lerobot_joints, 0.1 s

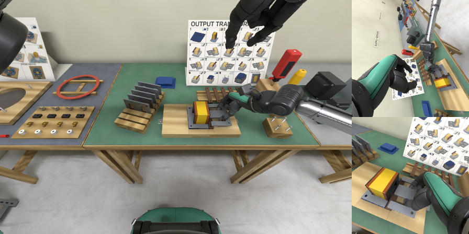R joints 51 72 -56 123 56 -46 62, 491 -180 53, 0 42 -91, 100 1 0, 20, tips 15 23 124, 15 70 125, 6 45 63, -10 43 56, -22 42 51. L joints 111 14 -64 106 79 -83 7, 403 -122 354, 42 8 -90, -20 98 0, 15, tips 15 -26 124, 15 -68 126, 6 -44 74, -10 -40 66, -22 -39 59. Torso joints 224. Base. Head 0 42. Camera 147 0 448, 64 0 -77, 0 -100 0
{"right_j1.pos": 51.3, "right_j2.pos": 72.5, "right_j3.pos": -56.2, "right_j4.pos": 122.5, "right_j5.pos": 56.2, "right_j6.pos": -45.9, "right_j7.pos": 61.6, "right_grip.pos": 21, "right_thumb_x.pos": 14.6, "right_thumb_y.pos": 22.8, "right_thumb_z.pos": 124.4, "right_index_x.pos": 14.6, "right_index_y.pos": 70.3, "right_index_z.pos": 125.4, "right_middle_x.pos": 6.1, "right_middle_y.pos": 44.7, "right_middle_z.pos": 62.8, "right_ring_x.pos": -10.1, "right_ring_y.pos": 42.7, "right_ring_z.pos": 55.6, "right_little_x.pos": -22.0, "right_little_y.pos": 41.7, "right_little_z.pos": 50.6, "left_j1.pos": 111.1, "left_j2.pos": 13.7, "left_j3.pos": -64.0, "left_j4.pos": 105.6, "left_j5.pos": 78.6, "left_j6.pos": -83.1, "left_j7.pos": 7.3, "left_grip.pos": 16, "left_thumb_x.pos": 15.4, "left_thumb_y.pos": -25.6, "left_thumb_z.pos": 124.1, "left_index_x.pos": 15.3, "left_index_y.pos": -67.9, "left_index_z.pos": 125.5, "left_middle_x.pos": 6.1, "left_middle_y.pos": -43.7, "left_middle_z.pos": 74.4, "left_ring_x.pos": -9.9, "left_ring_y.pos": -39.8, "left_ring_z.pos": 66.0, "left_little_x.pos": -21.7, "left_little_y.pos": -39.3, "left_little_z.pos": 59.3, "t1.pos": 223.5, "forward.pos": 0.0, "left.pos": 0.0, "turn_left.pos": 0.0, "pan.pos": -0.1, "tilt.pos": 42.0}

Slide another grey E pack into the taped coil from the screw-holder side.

{"right_j1.pos": 51.0, "right_j2.pos": 72.1, "right_j3.pos": -56.2, "right_j4.pos": 123.0, "right_j5.pos": 54.9, "right_j6.pos": -46.2, "right_j7.pos": 62.8, "right_grip.pos": 5, "right_thumb_x.pos": 16.4, "right_thumb_y.pos": 39.9, "right_thumb_z.pos": 120.4, "right_index_x.pos": 16.9, "right_index_y.pos": 54.2, "right_index_z.pos": 121.4, "right_middle_x.pos": 6.1, "right_middle_y.pos": 44.5, "right_middle_z.pos": 62.9, "right_ring_x.pos": -10.6, "right_ring_y.pos": 42.2, "right_ring_z.pos": 56.0, "right_little_x.pos": -21.4, "right_little_y.pos": 41.3, "right_little_z.pos": 51.3, "left_j1.pos": 111.1, "left_j2.pos": 13.7, "left_j3.pos": -64.0, "left_j4.pos": 105.7, "left_j5.pos": 78.6, "left_j6.pos": -83.2, "left_j7.pos": 7.4, "left_grip.pos": 16, "left_thumb_x.pos": 15.3, "left_thumb_y.pos": -25.8, "left_thumb_z.pos": 124.1, "left_index_x.pos": 14.9, "left_index_y.pos": -68.2, "left_index_z.pos": 125.5, "left_middle_x.pos": 6.0, "left_middle_y.pos": -43.8, "left_middle_z.pos": 74.4, "left_ring_x.pos": -9.9, "left_ring_y.pos": -39.8, "left_ring_z.pos": 66.1, "left_little_x.pos": -21.5, "left_little_y.pos": -39.4, "left_little_z.pos": 59.4, "t1.pos": 223.6, "forward.pos": 0.0, "left.pos": 0.0, "turn_left.pos": 0.0, "pan.pos": -0.2, "tilt.pos": 42.0}
